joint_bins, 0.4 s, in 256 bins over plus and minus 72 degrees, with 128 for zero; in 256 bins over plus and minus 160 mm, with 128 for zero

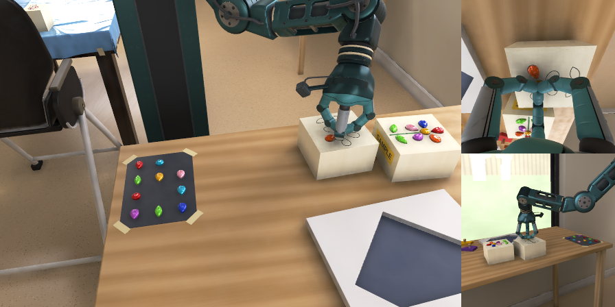R joints -42 37 67 -39 -94 -107, 504 291 837, 1 0 -100, -80 60 0, 0, tips 0 -9 134, 7 4 134, -7 4 134. Torso joints 655. Base. Camera 1019 -75 1299, -74 18 -64, 28 96 -5

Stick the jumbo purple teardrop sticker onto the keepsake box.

137 119 149 127 117 121 40 128 117 131 140 135 132 116 135 131 128 128 128 128
